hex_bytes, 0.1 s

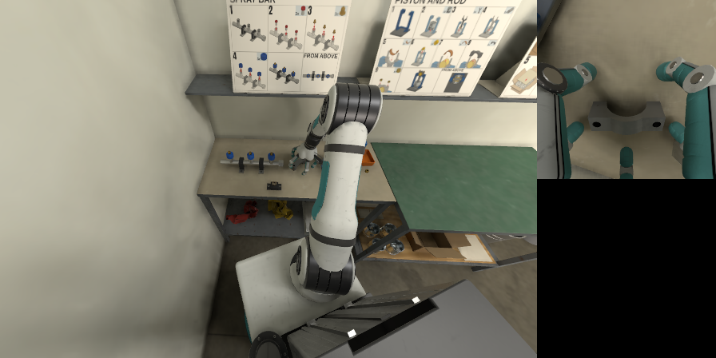R 182 734 668, -11 98 13, -97 -14 21, 111, tips 0 -64 147, 61 -20 147, 37 52 147, -37 51 147, -61 -20 147. Base. Camera 771, 0 80 61, 100 0 0

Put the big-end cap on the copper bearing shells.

8018038418008008004B5800800800800800800800800800800800800800800800800800800
